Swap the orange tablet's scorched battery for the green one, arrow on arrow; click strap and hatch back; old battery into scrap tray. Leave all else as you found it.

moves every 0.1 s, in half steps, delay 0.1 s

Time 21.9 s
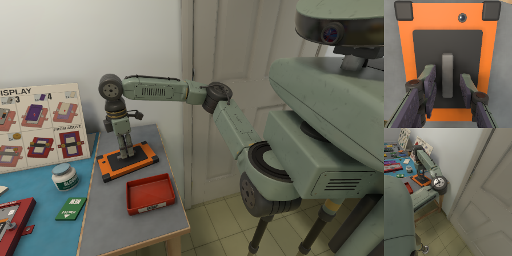C532 R442611389500600500446500584033e528567410

R500514500500500500473
R500508500
R500504500
hold
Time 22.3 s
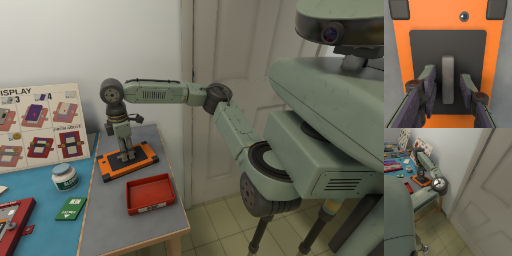C532 R442614389500600500446500584033e528568411

hold
hold
hold
hold
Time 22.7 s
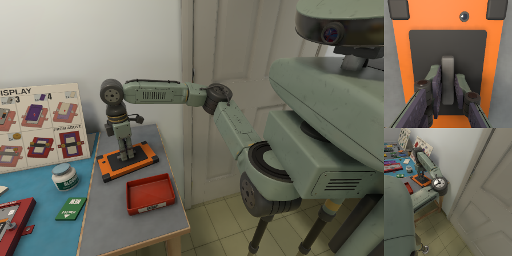C532 R442614389500600500446500584016e528568411

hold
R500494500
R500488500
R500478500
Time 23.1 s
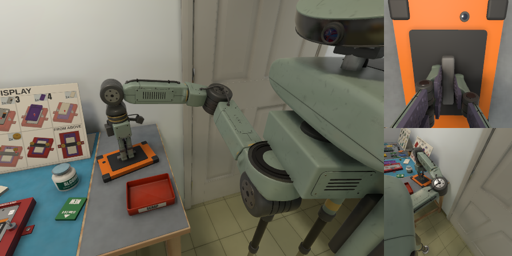C532 R442614388500600500446500584015e528568411

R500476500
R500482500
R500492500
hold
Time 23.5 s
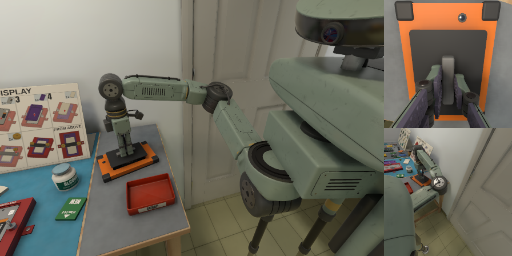C532 R442610389500600500446500584016e528567410

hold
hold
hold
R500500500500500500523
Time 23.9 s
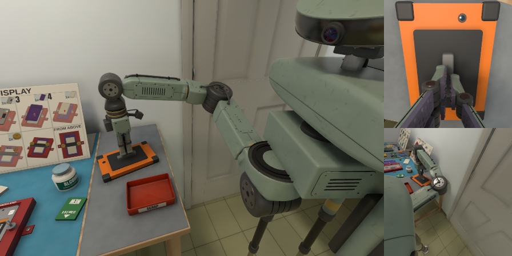C532 R442610389500600500446500584003e528567410

hold
hold
hold
hold
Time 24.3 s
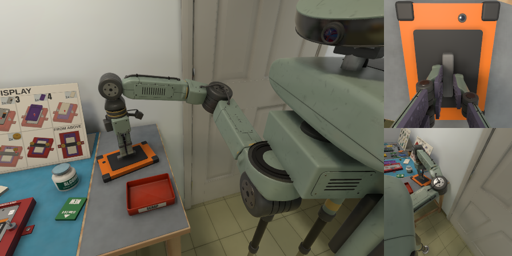C532 R442610389500600500446500584019e528567410

hold
R500502500
R500512500
R502520499
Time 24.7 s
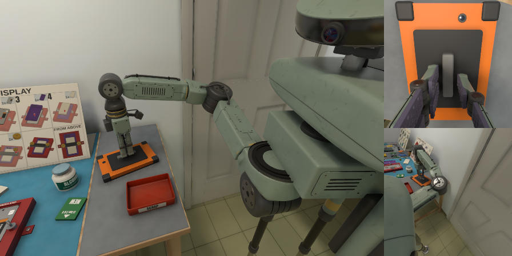C532 R442610389500600500446500584026e528567410

R502520499e504502502
R500514500500500500481
R498508501
hold
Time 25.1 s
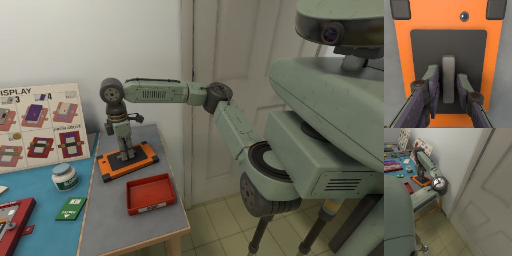C532 R442614389500600500446500584022e529567411

R500502500
hold
hold
R500496500
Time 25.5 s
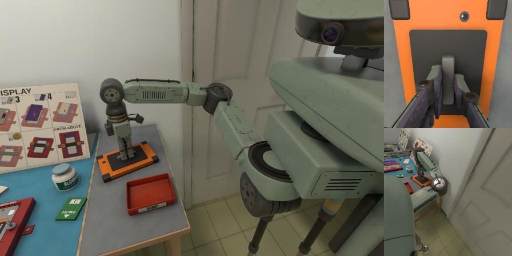C532 R442614389500600500446500584015e528568411

R500490500
R500480500
R500474500
R500480500
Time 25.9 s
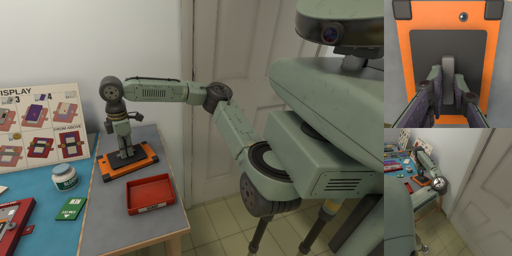C532 R442612389500600500446500584015e528567410

hold
hold
hold
R490498516
R478496538
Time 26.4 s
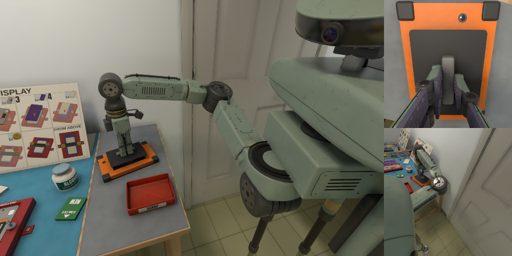C532 R442610389500600500446500584015e528566410

R465496560e478500493
R455498573e467502489
R450500583e460506487
R447504586e451510484
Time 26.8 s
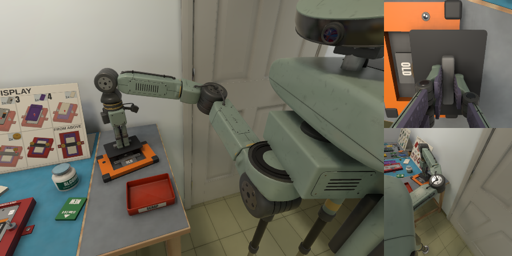C532 R434609402501600499446501584015e523567409

R454512575e454512484
R463522558e463516487
R479532537e483516496
R491534514
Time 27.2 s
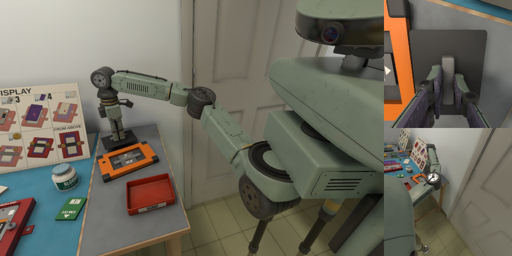C532 R426612416501600499446501584015e513570405

R498528504
R500522500
R502516499
R500510500500500500519
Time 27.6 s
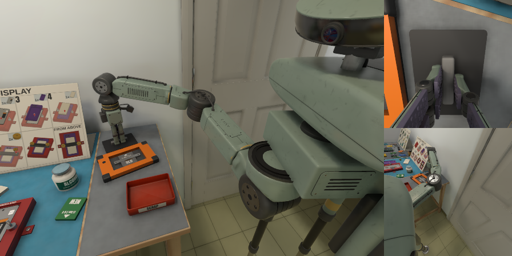C532 R425618417500600500446500584015e513573406

R500504500
hold
hold
hold
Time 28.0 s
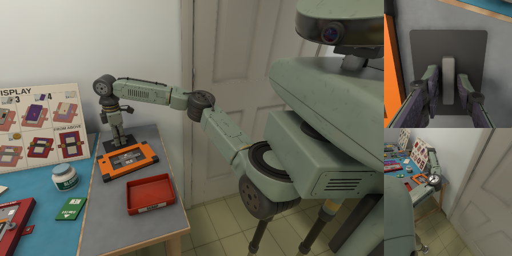C532 R425619417500600500446500584030e513573406

hold
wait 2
R500486500
R502470496
R515458474
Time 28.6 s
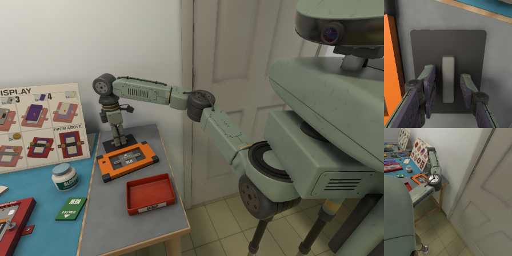C532 R425617417500600500446500584034e513573406

R532458448e532470506
R545470427
R550486417
R551500416e547492515
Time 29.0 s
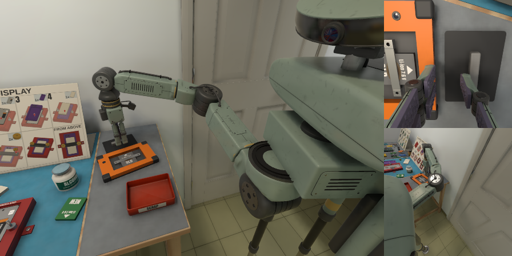C532 R432610406500600501446499584034e519568407

R548504421e539492511
R541506435e531496508
R529508454e518500506
R516508476
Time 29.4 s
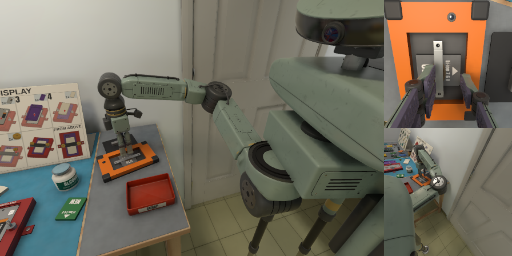C532 R441610392500600501446499584034e527566410

hold
hold
hold
R499512498500500500494
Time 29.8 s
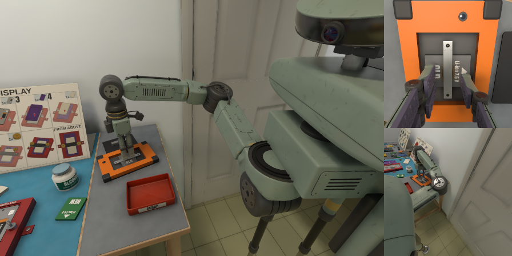C532 R443611389500600500446500584034e529567410

R499524498
R499526498
R500520500
R501516502
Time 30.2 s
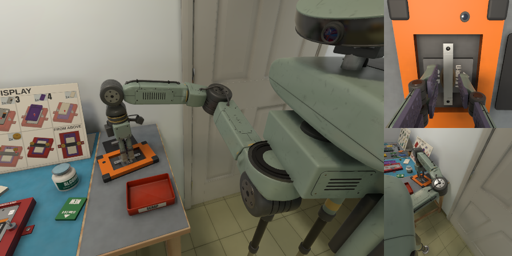C532 R442615388500600500446500584028e528569411

R501512502500500500472
R500506500
R499504498
hold
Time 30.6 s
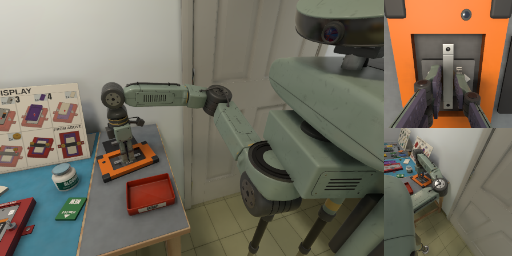C532 R442617389500600501446500584018e529570411

hold
R500496500
R500490500
R500478500
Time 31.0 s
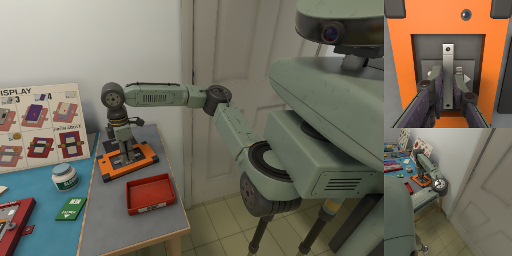C532 R442617389500600500446500584013e529570411

R500474500e500484494
R500482500e499488496
R500492500e499496498
Re500498500
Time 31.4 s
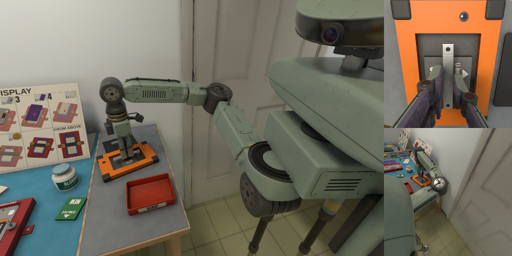C532 R442613389500600501446500584013e528568411

hold
R502500499
R511498482
R522494465
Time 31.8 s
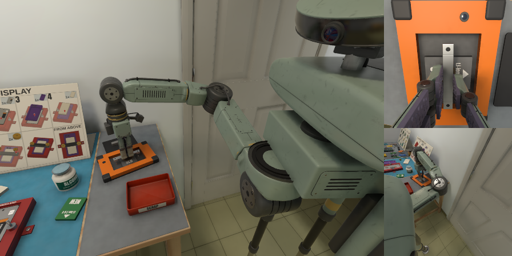C532 R443613388500600501446500584013e528567411

R529496454
R530500455e514492501
R524506463e511494501
R516506476e508498501
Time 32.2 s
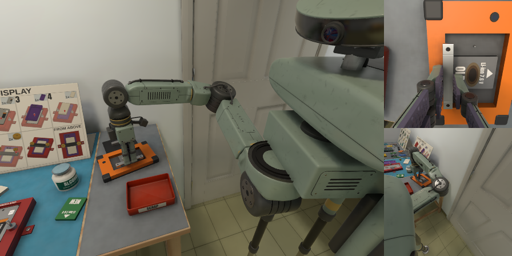C532 R448613379500600501446499584013e531566411

R507510486e504504502
R502510496497500500515e501504502
Re501502502
R500504500500500500500
